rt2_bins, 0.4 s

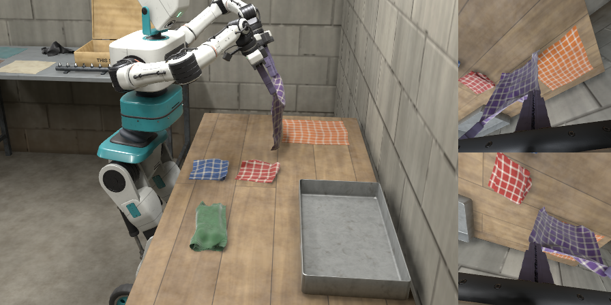R 531 -35 271, 44 20 -88, -41 91 0, 2. L 491 178 271, 47 -17 -87, 34 94 0, 2. Base. Camera 914 -1910 876, -25 88 -41, 96 28 0

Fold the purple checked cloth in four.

0 101 123 102 126 132 128 245 101 124 102 132 139 127 255 128 128 128
